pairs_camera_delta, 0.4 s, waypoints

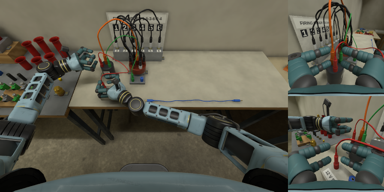R -198 -74 591, -77 -53 34, 64 -64 42, 22, tips 19 -19 109, 19 19 109, -19 18 108, -19 -19 109. L -235 -199 621, 87 -40 28, 49 73 -47, 22, tips 19 19 109, 19 -19 109, -19 -19 109, -19 18 109. Base. Head 0 57. Camera 573, 0 -54 -84

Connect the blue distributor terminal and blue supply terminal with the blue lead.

R: position x=+92 y=+39 z=-11 rotation rx=-1.8 ry=-3.8 rz=-11.2 grip=-1 thumb thumb_x=+0 thumb_y=+0 thumb_z=+0 index index_x=+0 index_y=+0 index_z=+0 middle middle_x=+0 middle_y=+0 middle_z=+0 ring ring_x=+0 ring_y=+0 ring_z=+0 | L: position x=-29 y=+23 z=-32 rotation rx=-5.4 ry=-6.0 rz=+9.6 grip=+1 thumb thumb_x=+0 thumb_y=+0 thumb_z=+0 index index_x=+0 index_y=+0 index_z=+0 middle middle_x=+0 middle_y=+0 middle_z=+0 ring ring_x=+0 ring_y=+0 ring_z=+0 | base forward=+0 left=+0 turn_left=+0.0 | head pan=-0.1 tilt=+0.0
